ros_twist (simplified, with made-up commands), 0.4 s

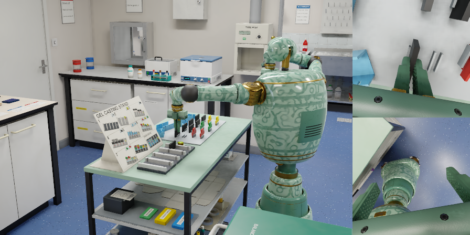R 409 -216 237, 0 0 -100, 0 -100 0, 110. L 437 453 46, 0 0 -100, -80 -59 0, 7. Base. Camera -1421 1541 741, 83 -48 -28, -50 -86 0

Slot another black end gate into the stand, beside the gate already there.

right_twist: {linear: {x: 0.000, y: 0.000, z: 0.000}, angular: {x: 0.00, y: 0.00, z: 0.00}}
right_gripper: {position: 0.110}
left_twist: {linear: {x: 0.001, y: 0.000, z: 0.051}, angular: {x: 0.00, y: 0.00, z: 0.00}}
left_gripper: {position: 0.000}
cmd_vel: {linear: {x: 0.000, y: 0.000}, angular: {z: 0.000}}
